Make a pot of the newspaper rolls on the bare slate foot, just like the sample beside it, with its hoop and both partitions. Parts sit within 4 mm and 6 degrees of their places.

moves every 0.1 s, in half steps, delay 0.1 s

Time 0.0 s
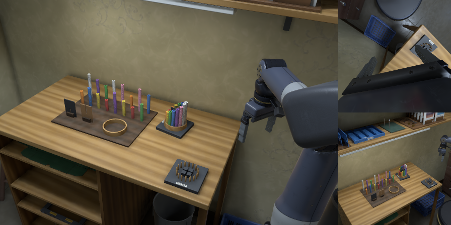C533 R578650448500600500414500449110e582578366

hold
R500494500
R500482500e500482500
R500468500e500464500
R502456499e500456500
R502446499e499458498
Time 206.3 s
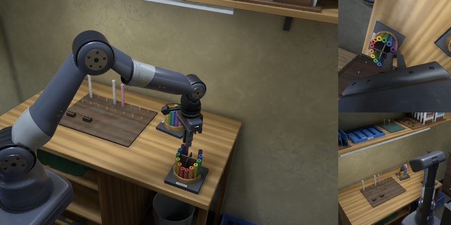C533 R524674466500600500464500593015e454579438

hold
R498496501
R496482501
R492468507
R478470531500494500500
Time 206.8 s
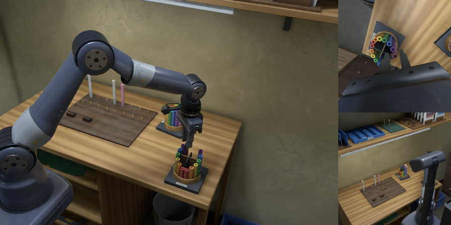C533 R523672466500600500464500593028e452578438

R460478557500488500500
R447486577500482500500
R439492585500478500500
R436498588500478500500
R437496590500478500500
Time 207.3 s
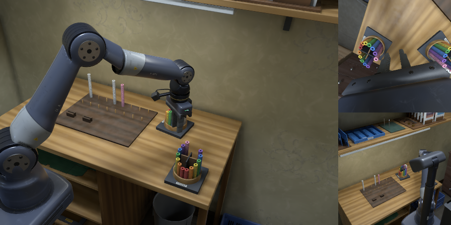C533 R511668484500600499450501587028e444575446

R439496589501478502500
R439496589503478501500
R437496590502478499500
R437496590500478500500
R438496587501478502500
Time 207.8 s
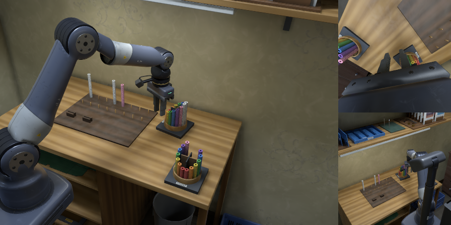C533 R494667509501600499433501575028e438576457

R438496587501478502500
R437496590502476499500
R437496590502476499500
R439496589500478500500
R438496587500478500500
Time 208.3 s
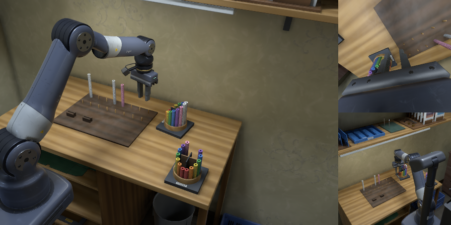C533 R477666534501600500419501558028e432582470

R436496588501478502500
R438496587503478501500
R440502587502480499500
R440504587500482500500
R445508578500486500500
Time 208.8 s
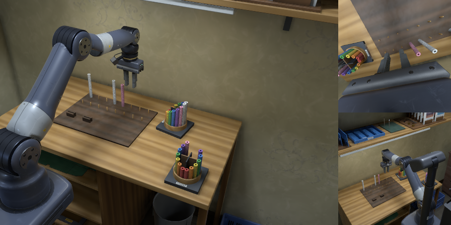C533 R460666559501600499409501541028e426595485

R453512564503488501500
R470516538503492501500
R489518515
R499512503
hold
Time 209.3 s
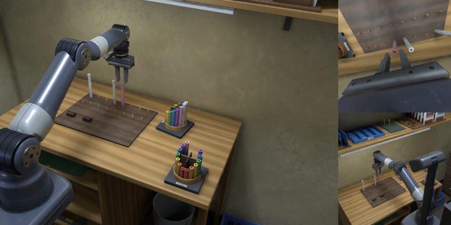C533 R452670571500600500406500534028e424604492

hold
hold
hold
hold
R499498498
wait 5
R503498497
hold
hold
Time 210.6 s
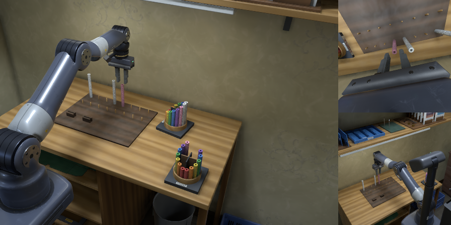C533 R452670571500600500406500534028e424604492

hold
R499510498
R499520498
R501526497
R501522497
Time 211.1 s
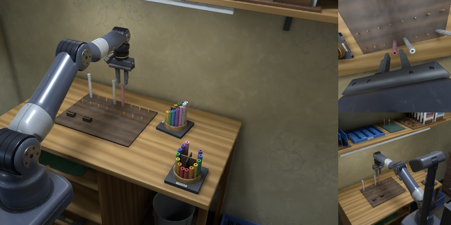C533 R452673571500600500406500534028e424605492

R501512497
hold
hold
R499498498500500500484
hold
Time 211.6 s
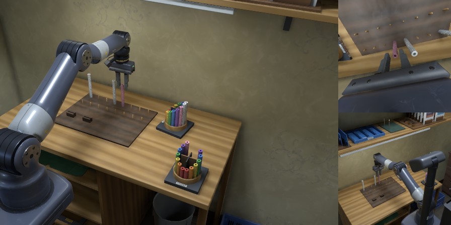C533 R452676571500600500406500534028e424605493

hold
hold
R501496497500500500497
R501482497
R501468497
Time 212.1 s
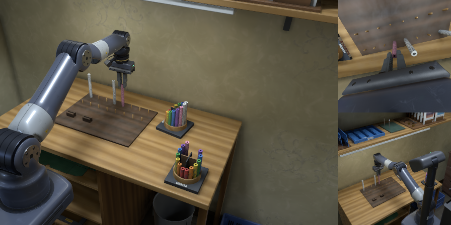C533 R452675571500600500406500534014e424605492

R499462498
R503464492
R523476467
R549486439
R564490423
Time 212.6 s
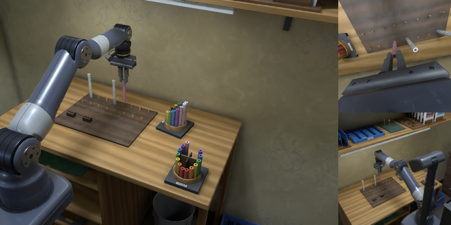C533 R457667565500600500406500534014e426598487

R571492415
R573494413
R573494413
R573494413
R573494414
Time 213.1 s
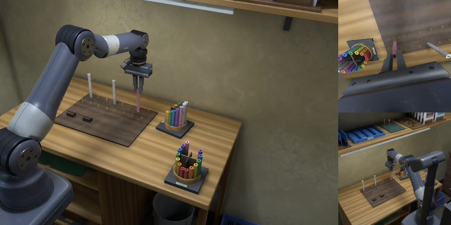C533 R477666541500600500406500534014e434586473

R573494414
R571494413
R571494413500502500500
R573494413
R573494413
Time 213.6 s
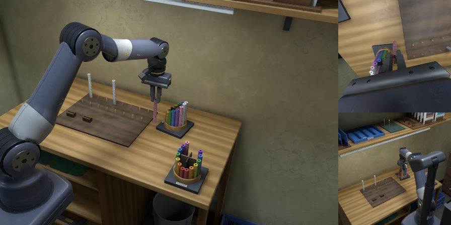C533 R497665518500600500406499535014e441581461

R573494413
R573494413
R571496415
R571496413
R571496413
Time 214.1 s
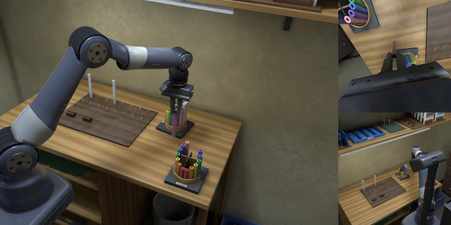C533 R515664497499600500406499535014e448581452

R571494415
R571496415
R567496415
R559496416
R527496427
